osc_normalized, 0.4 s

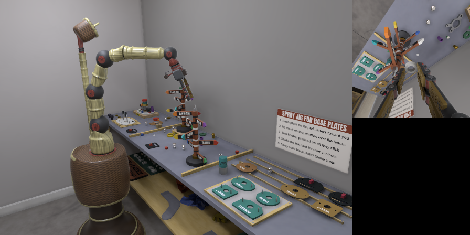R 584 -262 413, 33 -16 -93, 46 89 1, 31. Base. Camera 83 -1800 761, 25 93 -28, 96 -27 -5

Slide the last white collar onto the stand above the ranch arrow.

[0.074, -0.392, 0.096, 0.002, 0.001, -0.068, 0.62, 0.000, 0.000, 0.000]
